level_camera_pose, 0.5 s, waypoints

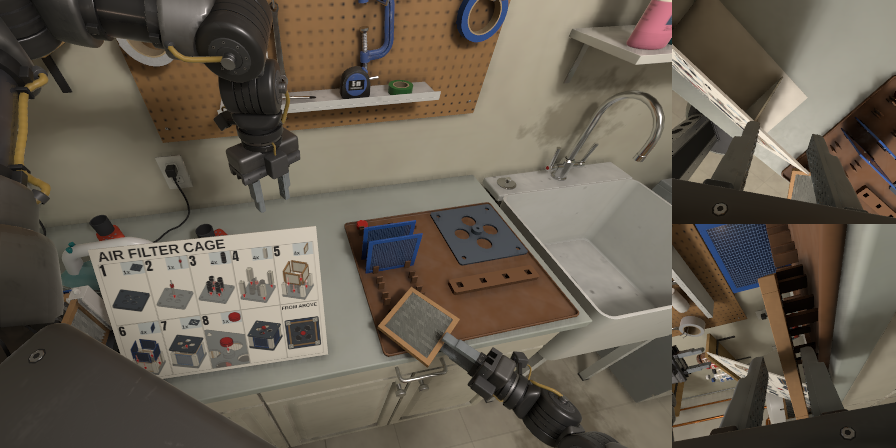R 240 665 284, -75 3 67, 2 100 -2, 31. L -119 387 442, -1 100 1, 74 0 67, 44. Base. Head 25 46. Camera 1589, 0 72 70, 100 0 0
R560666321425503567502600498031 L470597361499600501574500567044 B500500500 E500500

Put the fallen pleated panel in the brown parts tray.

R556666324425503567502600498031
